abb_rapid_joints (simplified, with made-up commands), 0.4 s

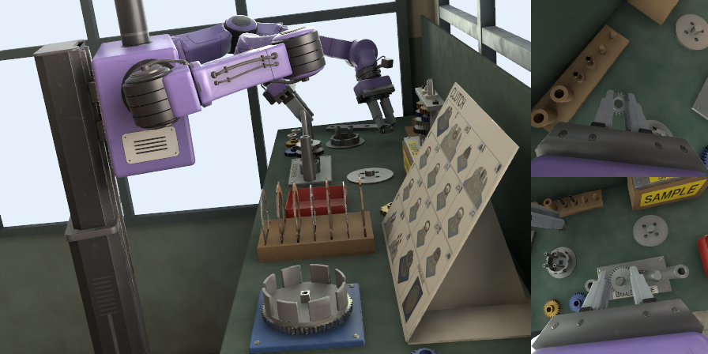R joints 98 0 87 103 24 124 73, 423 89 955, 52 -13 -84, -26 -97 -1, 38. L joints 99 33 59 57 124 70 -93, 662 199 879, 10 -52 -85, -98 -19 0, 23. Torso joints 703. Base. Camera 84 -1526 1341, 13 94 -30, 98 -17 -13
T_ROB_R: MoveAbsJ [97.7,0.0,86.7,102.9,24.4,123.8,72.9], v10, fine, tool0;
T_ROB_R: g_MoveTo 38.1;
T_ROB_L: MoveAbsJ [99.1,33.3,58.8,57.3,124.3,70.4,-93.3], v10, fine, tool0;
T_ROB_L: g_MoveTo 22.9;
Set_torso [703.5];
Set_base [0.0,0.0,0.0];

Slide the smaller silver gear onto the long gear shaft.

T_ROB_R: MoveAbsJ [109.5,6.0,94.6,104.6,32.7,130.5,63.2], v300, fine, tool0;
T_ROB_L: MoveAbsJ [106.2,35.2,58.6,68.5,121.1,80.0,-105.2], v200, fine, tool0;
T_ROB_L: g_MoveTo 0.3;
